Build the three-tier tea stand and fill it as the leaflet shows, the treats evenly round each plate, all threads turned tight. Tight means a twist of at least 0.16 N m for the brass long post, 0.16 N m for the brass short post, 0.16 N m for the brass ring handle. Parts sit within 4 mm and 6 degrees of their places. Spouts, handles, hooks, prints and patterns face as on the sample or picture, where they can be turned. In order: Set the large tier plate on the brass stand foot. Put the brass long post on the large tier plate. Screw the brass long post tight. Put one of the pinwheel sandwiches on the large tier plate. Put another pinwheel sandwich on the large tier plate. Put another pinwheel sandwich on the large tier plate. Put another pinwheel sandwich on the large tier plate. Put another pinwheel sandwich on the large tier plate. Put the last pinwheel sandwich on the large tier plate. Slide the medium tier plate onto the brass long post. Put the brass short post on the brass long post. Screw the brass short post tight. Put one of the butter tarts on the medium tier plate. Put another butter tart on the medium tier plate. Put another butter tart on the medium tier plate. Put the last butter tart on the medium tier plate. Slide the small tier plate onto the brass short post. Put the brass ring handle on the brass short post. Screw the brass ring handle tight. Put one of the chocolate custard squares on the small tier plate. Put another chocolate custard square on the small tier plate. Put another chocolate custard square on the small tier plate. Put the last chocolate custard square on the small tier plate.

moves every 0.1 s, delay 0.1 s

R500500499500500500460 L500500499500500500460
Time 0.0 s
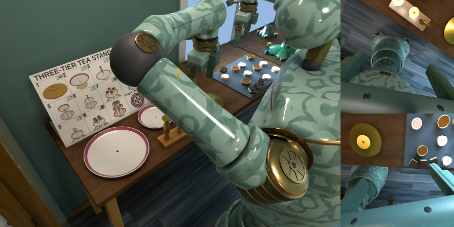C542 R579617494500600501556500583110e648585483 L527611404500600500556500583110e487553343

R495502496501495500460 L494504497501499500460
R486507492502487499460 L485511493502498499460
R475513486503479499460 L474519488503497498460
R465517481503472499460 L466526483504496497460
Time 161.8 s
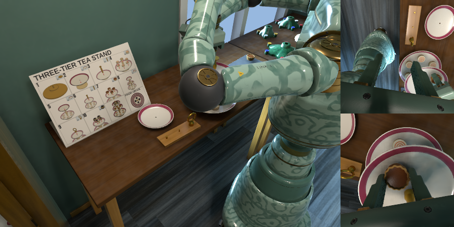C542 R536645475500600500536500593041e591578521 L529600414500600500457500590052e518572348

hold
hold
R501498500
R500490500
R501481501
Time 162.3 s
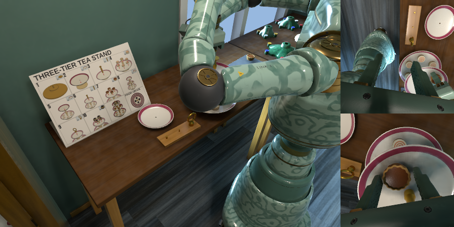C542 R536645475500600500536500593056e591578521 L529600414500600500457500590052e518572348

R504480506
R508484513
R514491526
R520497538
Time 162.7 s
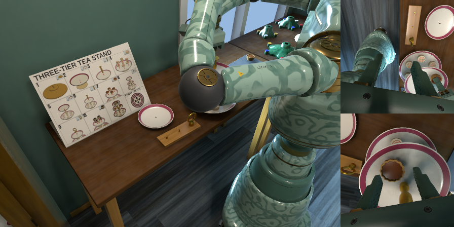C542 R538637478500600500536500593056e593573524 L528600414500600500457500590052e518572348

R524500544
R525500546
R526499546
R526500546e538505526
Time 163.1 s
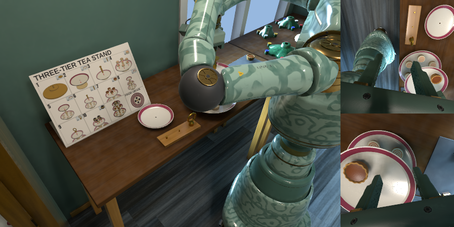C542 R548637496500600500536500593056e607573537 L529600414500600500457500590052e518572348

R526501545
R526504545
R528509542
R531517537
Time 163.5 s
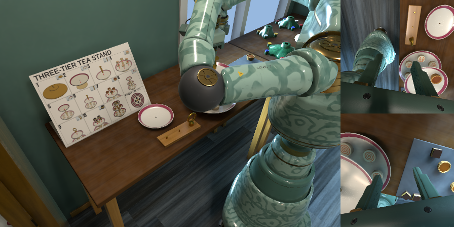C542 R559637515500600500536500593056e624575547 L529600414500600500457500590052e518572348

R532525530
R533530525
R533533522
R533535521
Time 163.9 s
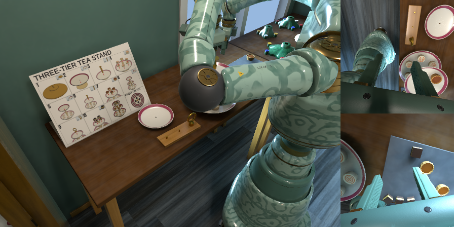C542 R573648529500600500536500593056e641580552 L529600414500600500457500590052e518572348

R533535521
R532534520
R530533518
R527531516
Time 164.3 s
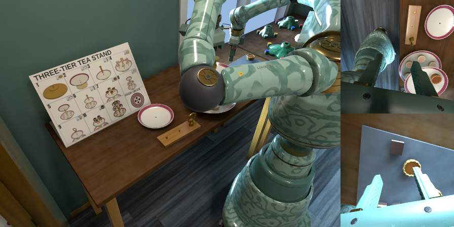C542 R587663538500600500536500593056e655586552 L529600414500600500457500590052e518572348

R518526511500500500500
R510520506
R504511502
hold
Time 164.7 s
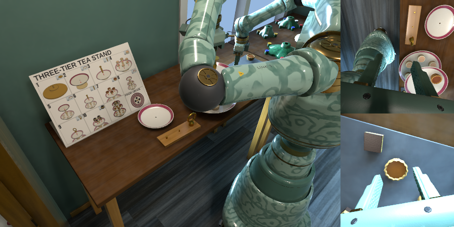C542 R595675543500600500536500593056e660589551 L529600414500600500457500590052e518572348

hold
hold
hold
R498504497500495500500
R498508496500491500500
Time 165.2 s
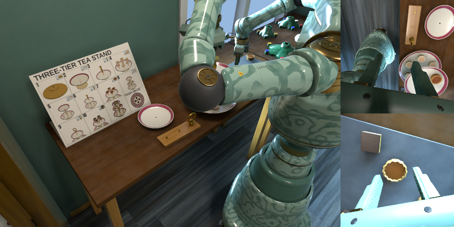C542 R595676543500600500536500593056e660589551 L529600414500600500457500590052e518572348

R499511497500493500500
R500511499
R500511500
R500509500500500500497
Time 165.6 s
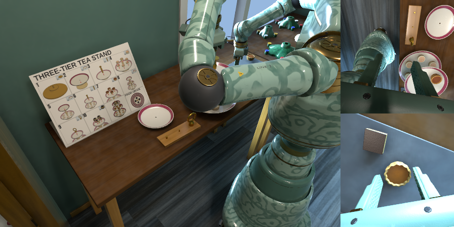C542 R595680542500600500527500596056e658592551 L529600414500600500457500590052e518572348

R500506500
R500502500500500500497
hold
R501500500500500500497
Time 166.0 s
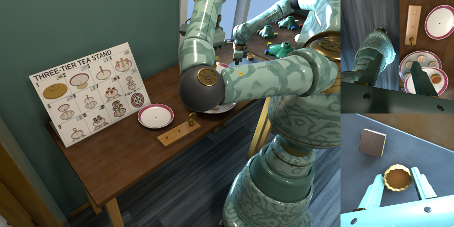C542 R594683542500600500527500596050e657593551 L529600414500600500457500590052e518572348

hold
R501500500500500500497
hold
hold
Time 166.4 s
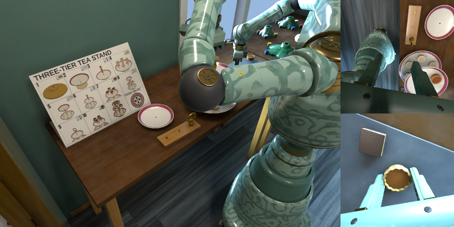C542 R595683542500600500527500596046e658593551 L529600414500600500457500590052e518572348

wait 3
R500499500500500500497
R500499500500500500496
R500500500500500500509
R500500499500500500497
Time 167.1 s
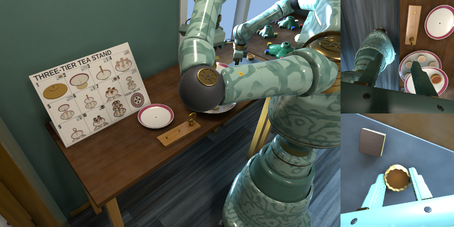C542 R595683542500600500527500596042e658593551 L529600414500600500457500590052e518572348

hold
hold
hold
hold
R501487499
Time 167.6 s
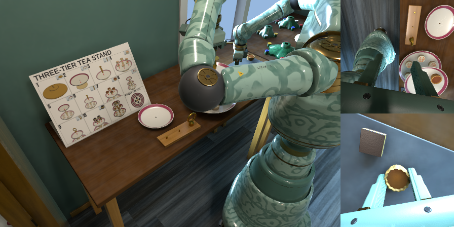C542 R595683542500600500527500596040e657593551 L529600414500600500457500590052e518572348

R502473496500498500500
R506465488500494500500
R510462478500490500500
R512459472500487500500
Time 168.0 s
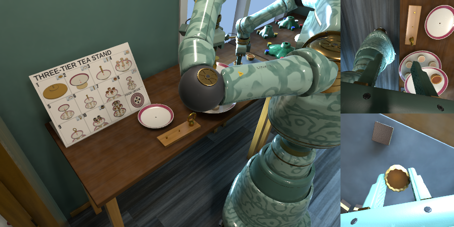C542 R596672538500600500521500598040e661589551 L529600414500600500457500590052e518572348

R514457469499485500500
R515457467499484500500
R514457466500484499500
R511459463500484499500
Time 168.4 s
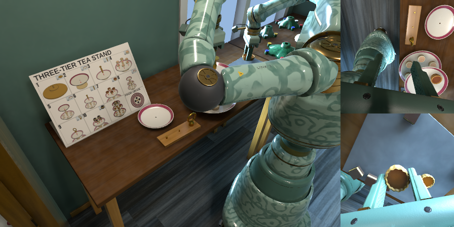C542 R602653525499600500499500600040e668583551 L529600414500600500457500590052e518572348

R505464459499483499500e484489503
R496473455499482499500e465491504
R486483451499482499500
R478492449499483500500
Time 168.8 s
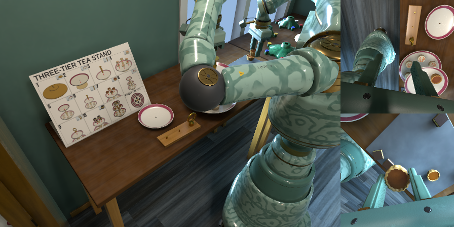C542 R602640507500600500474500597040e661578553 L529600414500600500457500590052e518572348

R474497450500484500500
R474499451500485500500
R473500450499484500500
R472500450499484500500
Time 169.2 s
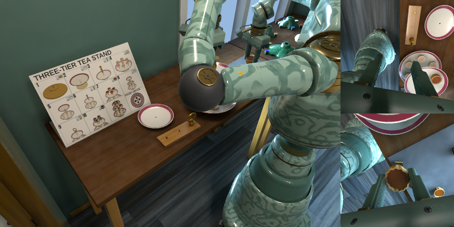C542 R591638486500600501452499588040e631578549 L529600414500600500457500590052e518572348

R469500452499484500500
R463500459499484501500
R456500467499483501500e462511467
R450500477499483500500
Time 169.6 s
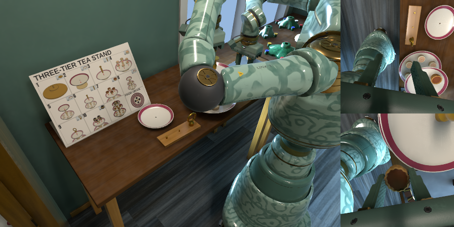C542 R576638467500600501432500573040e606579536 L528600414500600500457500590052e518572348

R446500485499484500500
R447502490499485501500
R453505493500487502500
R469512495500492501500
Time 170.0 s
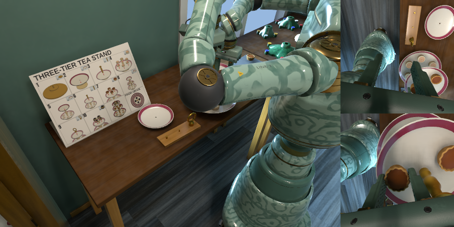C542 R554639461501600500417501555040e594583524 L528600414500600500457500590052e518572348

R486518498500496501500
R495514501
hold
hold
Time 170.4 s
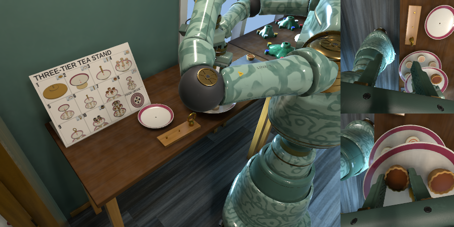C542 R548644461500600500414500550040e591588519 L529600414500600500457500590052e518572348

hold
R500502500
R499503500
R499502500
R500501500500500500516
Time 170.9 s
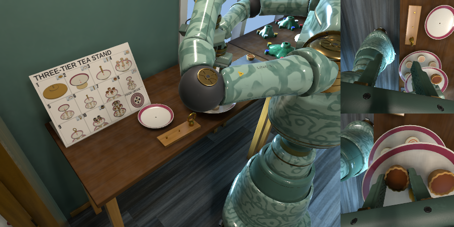C542 R548645461500600500414500551040e591589519 L529600414500600500457500590052e518572348

hold
hold
hold
R500498500
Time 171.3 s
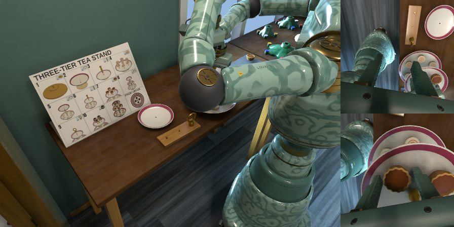C542 R548646461500600500414500551056e591589519 L528600414500600500457500590052e518572348

R500489500
R500479500
R501474500500499500500e498485502
R501471500500497500500
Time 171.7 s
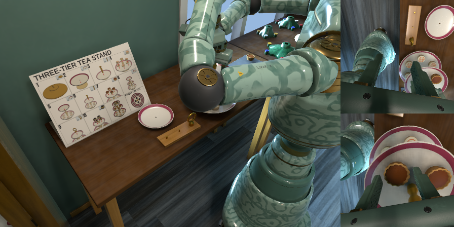C542 R548640461500600500414500550056e591586519 L528600414500600500457500590052e518572348

R500462500500494500500
R502454502500491500500
R511454511500489500500
R521462524500487500500
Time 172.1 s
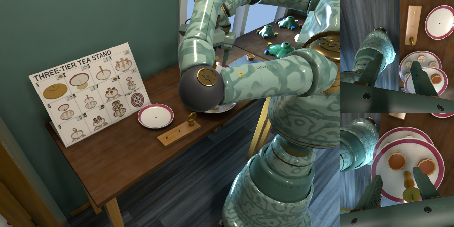C542 R549623461500600500409499541056e590575520 L528600414500600500457500590052e518572348

R530478534500487499500e528491533
R536492540500488499500e535503537
R538499542500489499500e541507538
R538501543500489499500e545506535
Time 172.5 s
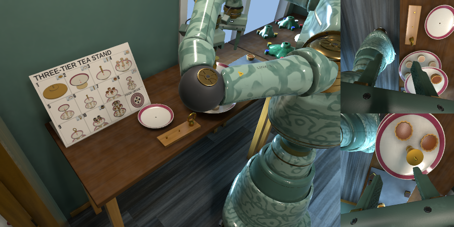C542 R562614476499600500403499523056e602570533 L529600414500600500457500590052e518572348

R539501543500489499500e549508532
R539501543500489499500e552508528
R539501542500489499500e555508524
R538501542501489499500e557508520
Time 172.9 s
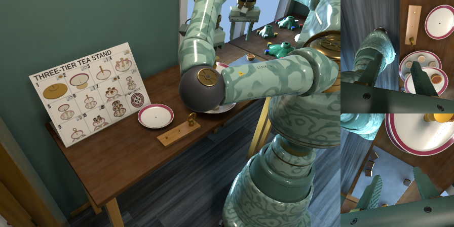C542 R578614494499600499400499507056e623573547 L529600414500600500457500590052e518572348

R539501543501490499500
R539501543500490499500
R539500543500489499500
R538500543501489499500
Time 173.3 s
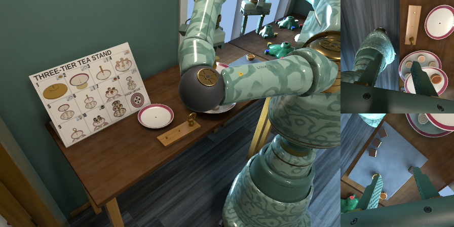C542 R595615512499600499400499491056e650576553 L529600414500600500457500590052e518572348

R538501543501489499500
R539501543500489499500
R539502543500489499500
R538504542501489500500
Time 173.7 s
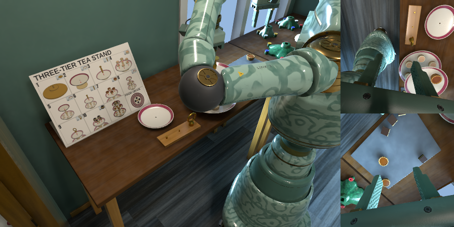C542 R611615531500600499403500474056e677575550 L529600414500600500457500590052e518572348

R533516536501488500500
R527531530500486500500
R517544518500486500500
R507552508501488500500
